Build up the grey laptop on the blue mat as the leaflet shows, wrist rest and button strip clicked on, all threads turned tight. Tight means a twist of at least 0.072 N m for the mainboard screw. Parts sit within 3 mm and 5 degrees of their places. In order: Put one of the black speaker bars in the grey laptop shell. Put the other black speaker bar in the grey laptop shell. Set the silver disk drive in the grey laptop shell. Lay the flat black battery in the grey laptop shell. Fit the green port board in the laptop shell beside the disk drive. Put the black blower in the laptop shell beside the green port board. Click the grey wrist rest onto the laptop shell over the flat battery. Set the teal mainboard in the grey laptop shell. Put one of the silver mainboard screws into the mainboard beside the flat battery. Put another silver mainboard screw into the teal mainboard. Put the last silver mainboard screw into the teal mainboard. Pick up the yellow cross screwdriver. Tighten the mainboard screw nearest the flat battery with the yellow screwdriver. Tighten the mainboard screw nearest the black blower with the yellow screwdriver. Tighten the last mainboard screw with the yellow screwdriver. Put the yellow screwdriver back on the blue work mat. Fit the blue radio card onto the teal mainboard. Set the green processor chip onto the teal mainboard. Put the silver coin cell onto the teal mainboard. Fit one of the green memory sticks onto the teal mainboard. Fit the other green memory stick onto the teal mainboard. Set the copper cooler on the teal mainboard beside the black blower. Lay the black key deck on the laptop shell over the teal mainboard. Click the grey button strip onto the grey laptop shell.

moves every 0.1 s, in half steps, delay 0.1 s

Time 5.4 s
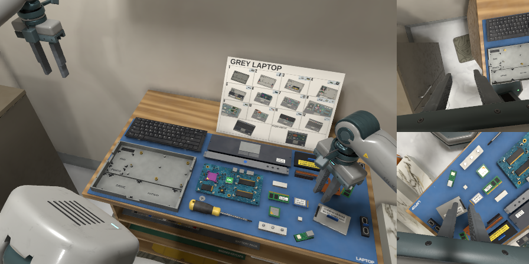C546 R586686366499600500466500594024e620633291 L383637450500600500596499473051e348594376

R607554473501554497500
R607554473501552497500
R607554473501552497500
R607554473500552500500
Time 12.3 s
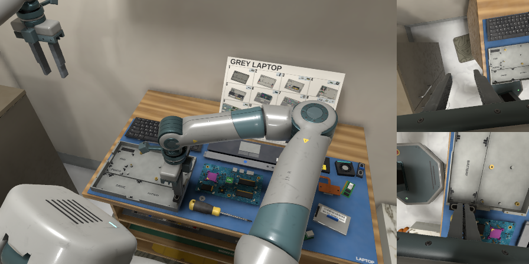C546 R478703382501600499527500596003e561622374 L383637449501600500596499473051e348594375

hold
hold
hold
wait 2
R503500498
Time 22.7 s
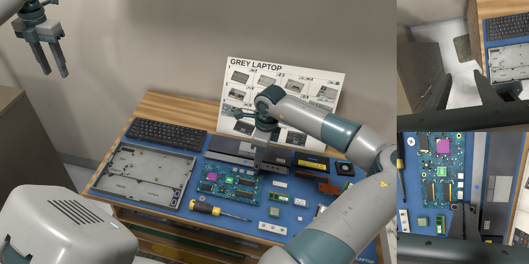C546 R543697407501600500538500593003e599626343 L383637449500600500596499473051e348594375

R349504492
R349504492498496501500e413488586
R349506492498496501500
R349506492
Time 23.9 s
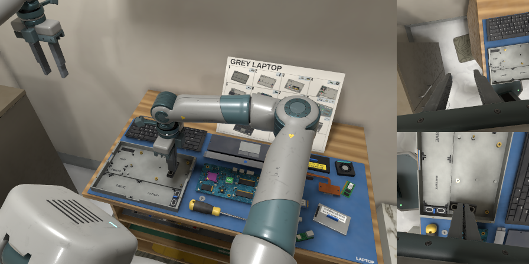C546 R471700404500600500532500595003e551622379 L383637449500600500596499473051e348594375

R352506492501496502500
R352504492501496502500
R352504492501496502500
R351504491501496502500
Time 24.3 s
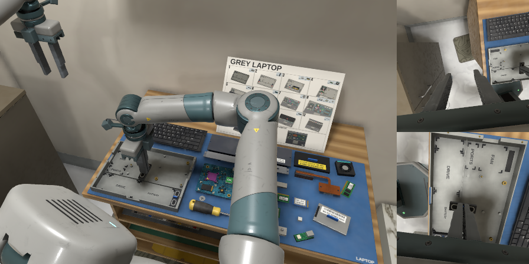C546 R447701402500600500530500595003e530623385 L383637449501600500596499473051e348594375

R353504491
R368504491501496502500
R388502492
R416500494
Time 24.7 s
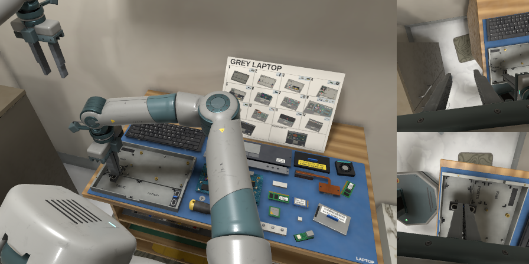C546 R424702401500600499528500596003e507625386 L383637449501600500596499473051e348594375

R443500495
R469498497
R486498497
hold
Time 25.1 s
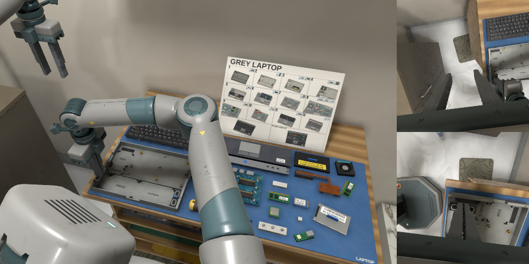C546 R412703400500600500527500596003e496626385 L383637449501600500596499473051e348594375

hold
hold
R503516498
R505534497
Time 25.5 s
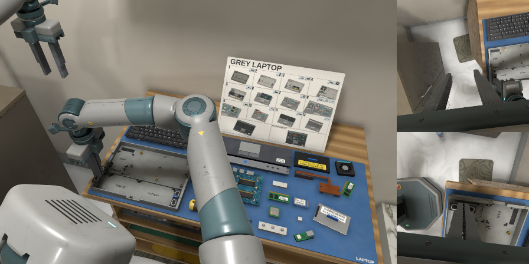C546 R412703401500600500527500596003e495626385 L383637449501600500596499473051e348594375

R505546497
R505542497e492524503
R503534498502500499500e496516501
R502524499
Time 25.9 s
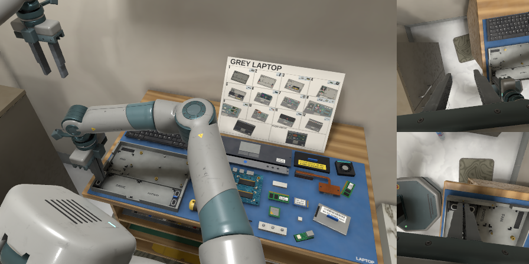C546 R412709400500600500527500596003e495630386 L383637449501600500596499473051e348594375

R502514499
hold
hold
hold
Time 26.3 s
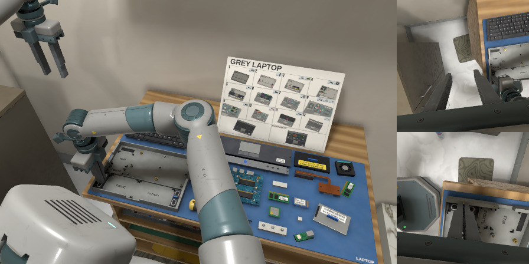C546 R412712400500600500527500596003e495631386 L383637449501600500596499473051e348594375

hold
R502500499500500500511
hold
hold
hold
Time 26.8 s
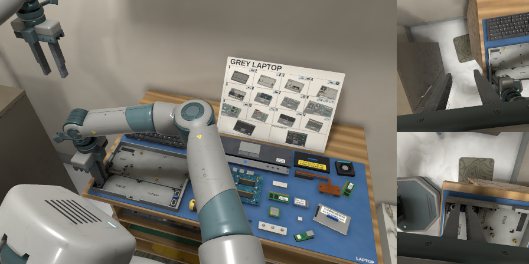C546 R412712401500600500527500596014e495631386 L383637449501600500596499473051e348594375

R501482497
R501450497
R514420495500504500500
R535406491500516500500
R568420483500532500500
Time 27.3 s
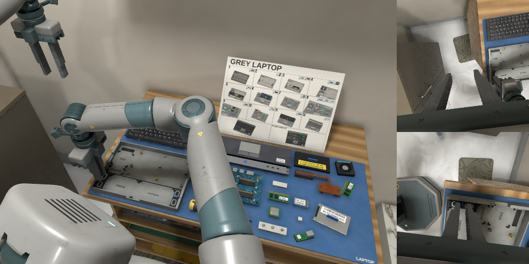C546 R413705400500600500528500596014e495628385 L382637449501600500596499473051e348594375

R603450478500552500500
R629478472500566500510
R644496469500574500500
R650502468500578500500
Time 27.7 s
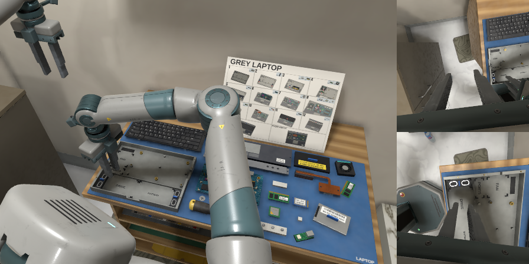C546 R428697397500600501553499585024e509620385 L383637449501600500596499473051e348594375

R652504467498578501500e643480479
R650506465497580499500
R653506465497580499500
R650506465499578498500
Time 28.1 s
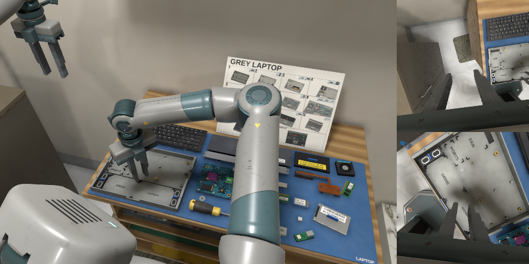C546 R452698393500600501584500555024e532616383 L383637449501600500596499473051e348594375

R652506467499578498500
R652506467499578498500
R652506467499578498500e638496432
R652506467499578498500e637498423
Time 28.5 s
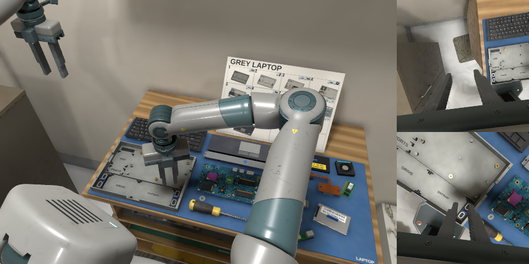C546 R476699388500600500599500515024e555614376 L383637449501600500596499473051e348594375

R650506465499578498500e629500416
R650506465499578498500e628506408
R649506466500578500500
R649506466500578500500
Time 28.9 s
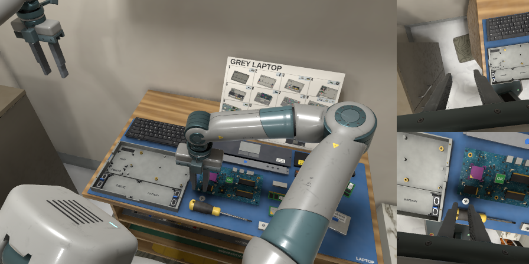C546 R499700384500600500596500472024e577614363 L383637449501600500596499473051e348594375

R649506466500578500500
R650506465499578498500e606526379
R650506468499578498500e597526373
R649506466499578498500e588528370
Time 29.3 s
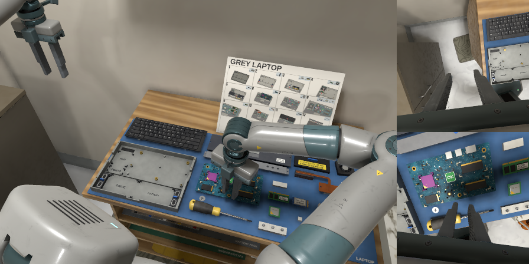C546 R523701379499600500575501434024e596618344 L383636449501600500596499473051e348594375

R649506466499578498500
R649506466499578498500
R648506469499578498500
R650506468499578498500
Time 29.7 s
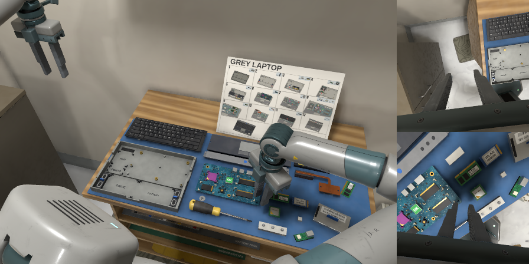C546 R547702374499600500541500409024e611623322 L383636449501600500596499473051e348594375

R649506466499578498500
R649506466499578498500
R647506467499578498500
R647504467501578497500
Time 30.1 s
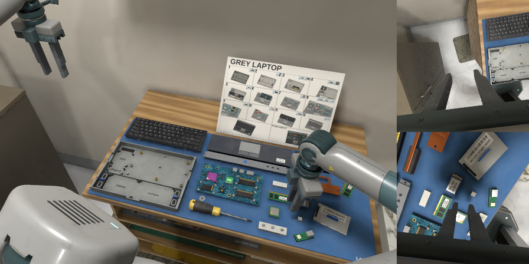C546 R571704370499600500499500400024e618631301 L383636449500600500596499473051e348594375

R646504468501576497500
R628504471501568497500
R602504476499554498500
R569502484499536498500
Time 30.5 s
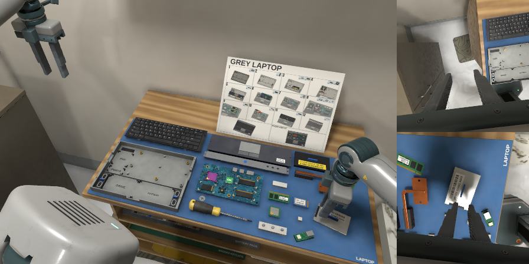C546 R593705365499600500460499408024e621638285 L383636449500600500596499473051e348594376

R538498491499520498500
hold
hold
hold
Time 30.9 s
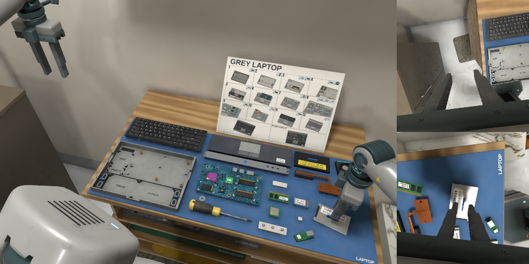C546 R600705364499600499449499414024e621640281 L383637449500600500596500473051e348594376

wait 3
R494496499
hold
R494496499
hold
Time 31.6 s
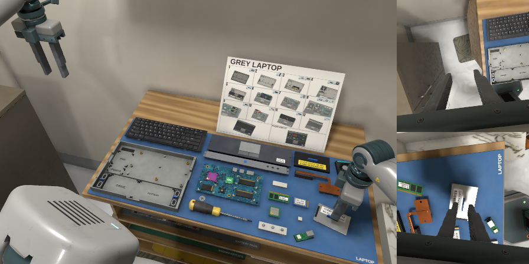C546 R600705364499600499449499414024e621640281 L383636449500600500596500473051e348594376

hold
R497498499
hold
R497504499502500499500
R498518497
R498530497
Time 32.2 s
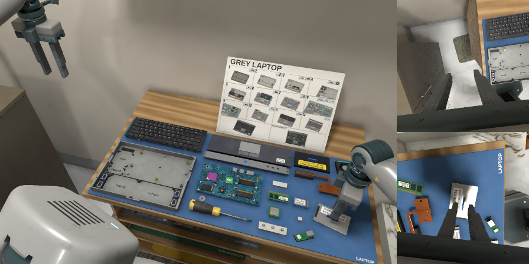C546 R599705364500600500449500414024e621640282 L383636449500600500596500473051e348594376

R499534496502502499500
R499532498
R499528498
R499522498
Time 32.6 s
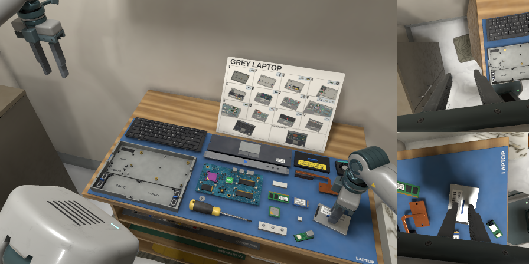C546 R599711364500600500448500414024e621641281 L383636449500600500596500473051e348594376

R498514497
R499506498
hold
R499500498500500500476
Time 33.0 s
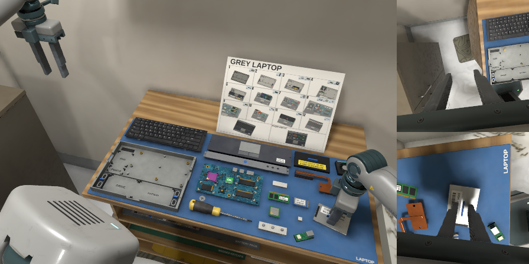C546 R599713364500600500448500414024e621641281 L383636449500600500596500473051e348594376

hold
hold
hold
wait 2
R499468498
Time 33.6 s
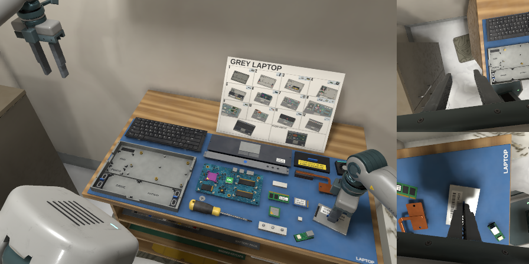C546 R599713364500600500448500414003e621641281 L383636449500600500596499473051e348594376

R496434498
R485400503500496500500
R467388505500488500500
R435410511500466500500e498466540 Le506502505
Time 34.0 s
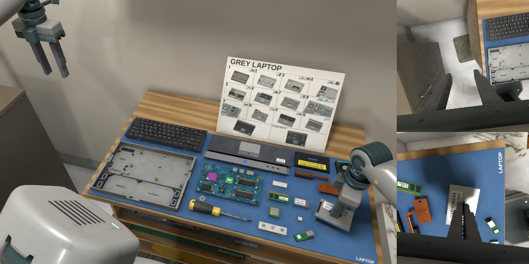C546 R599704364500600501449500414003e621640281 L383636449500600500596500473051e348594376

R405440517500444500500
R377472521500426500500
R360490525500416500500
R351502527500414500500
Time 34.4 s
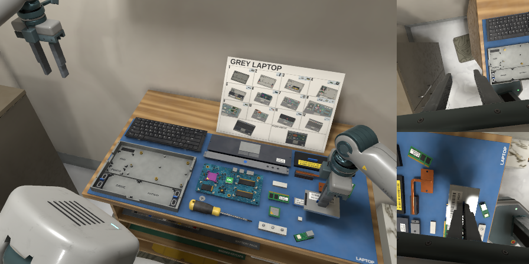C546 R584695367500600500476501403003e620635288 L383636449500600500596500473051e348594376

R349506528500414500500e478448610
R347506527501414502500
R348506526499414503500
R348506526499414503500
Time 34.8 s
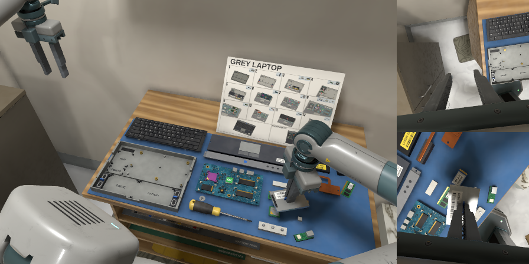C546 R561696371501600500523500403003e617627304 L383637449500600500596500473051e348594376

R349506528499414503500e441458637
R347508527501414502500e428462643
R347508527501416502500e420464642
R347508527501416502500e409468640
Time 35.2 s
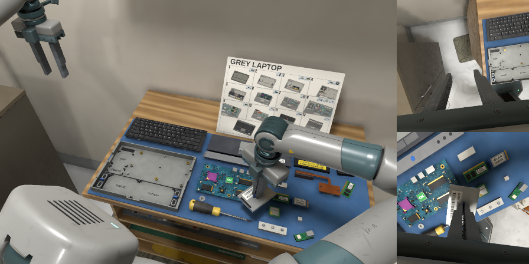C546 R538697376500600500564500423003e609620325 L383636449500600500596500473051e348594375

R348506529499414503500
R349506528499414503500
R349506528499414503500
R349506528501416502500
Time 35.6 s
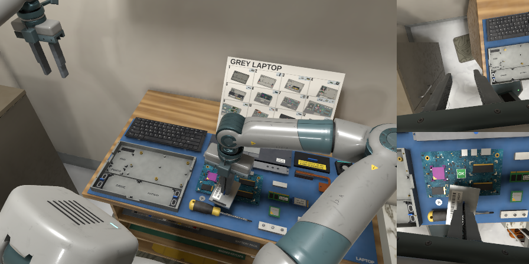C546 R514698380500600500592500461003e593615347 L383637449500600500596499473051e348594375

R349506528501416502500e373498611
R349506528501414502500e369500602
R349506528501414502500e363504594
R351508527501414502500e363512584
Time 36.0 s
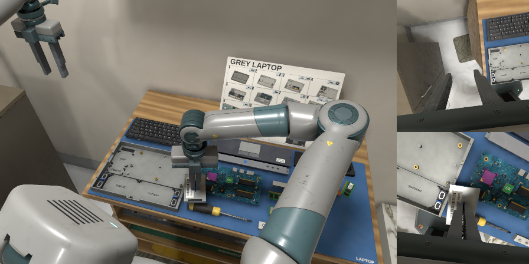C546 R490700385500600499600500507003e574615365 L383637449500600500596499473051e348594375

R351506527501416502500
R351506527501416502500
R351506527501416502500
R353506526501414502500
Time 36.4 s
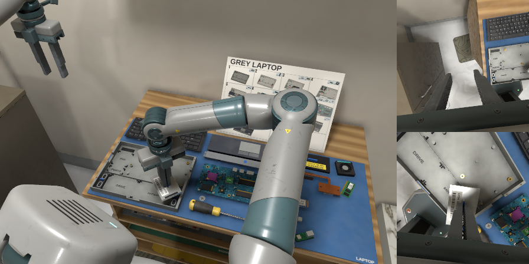C546 R466701389501600499586500551003e551616378 L383637449500600500596499473051e348594375

R354506527501414502500
R357506528501416502500
R361506527501420502500e363526523
R384506521501432502500
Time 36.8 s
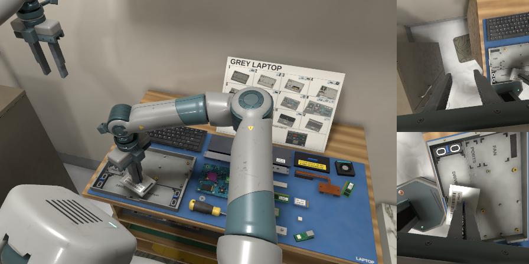C546 R443702394501600499554500584003e529621385 L383637449501600500596499473051e348594375

R411502515501448502500
R450500508501468502500
R476498504
hold
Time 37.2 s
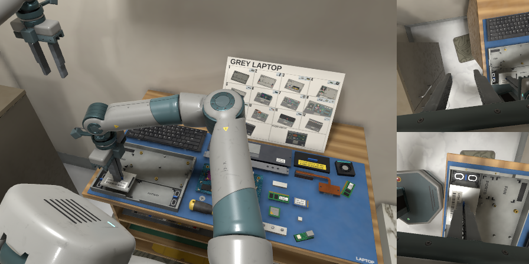C546 R429703396501600499528501596003e512623386 L382637449501600500596499473051e348594375

hold
hold
hold
hold
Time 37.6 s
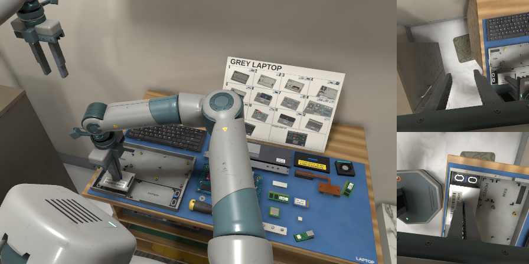C546 R428703396500600499527500596003e512624386 L383637449501600500596499473051e348594375

R503498498
R506498498
R508498497
hold
hold
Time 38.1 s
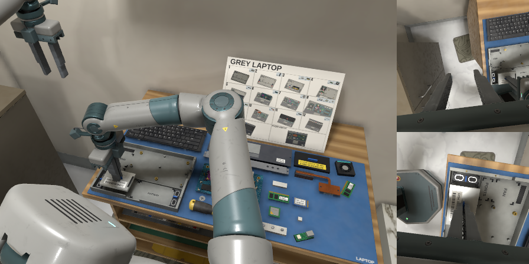C546 R429703396500600499527500596003e512624386 L383637449501600500596499473051e348594375

hold
R501516497
R499532498
R499542498
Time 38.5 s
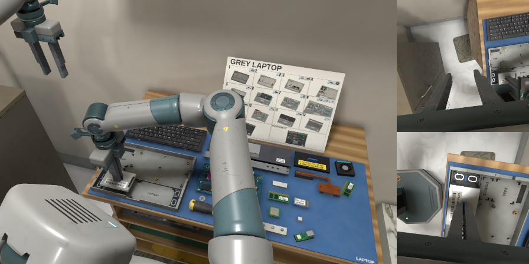C546 R429704396500600500527500596003e512624386 L383637449501600500596499473051e348594375

R501540497
R501532497
R502524496
hold
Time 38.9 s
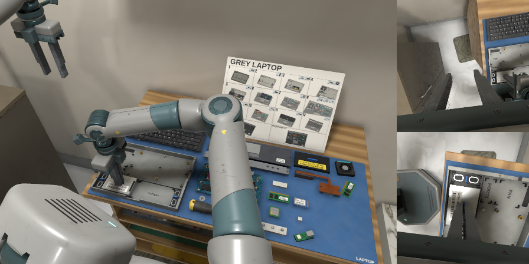C546 R429711396500600499527500596003e512628387 L383637449501600500596499473051e348594375

R502506499
hold
hold
R502498499500500500511
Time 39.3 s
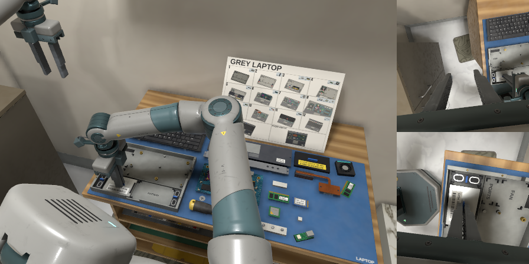C546 R429712396500600500527500596003e512629387 L383637449501600500596499473051e348594375

hold
hold
hold
R502494496
R502468496
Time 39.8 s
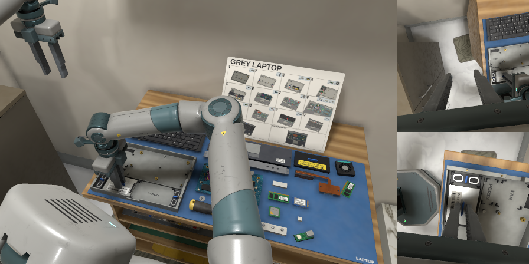C546 R429712396500600499527500596014e512629387 L383637449501600500596499473051e348594375

R506436498
R528410502
R558406507
R596432509
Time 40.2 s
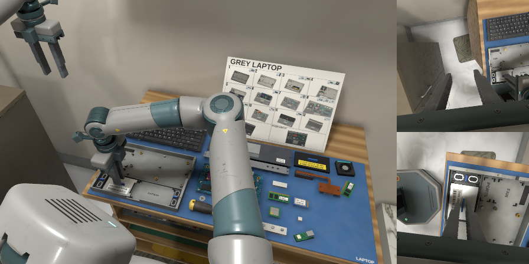C546 R430703397500600500527500596014e515623386 L382637449501600500596499473051e348594375

R623464513500500500510
R641490515
R648500518e633502475
R648504518e631504468
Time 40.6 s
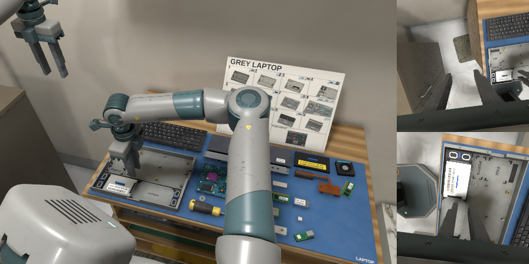C546 R446697399500600500527500596024e529620384 L383637449501600500596499473051e348594375

R648506518e631506461
R648506518
R649506517
R651506518
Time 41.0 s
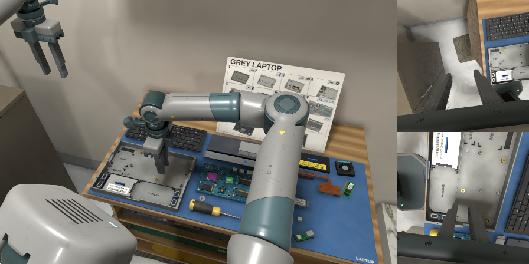C546 R469698402500600500527500596024e551621379 L383637449501600500596499473051e348594375

R649506517
R648506518
R648506518e601516436
R648508518e593512434
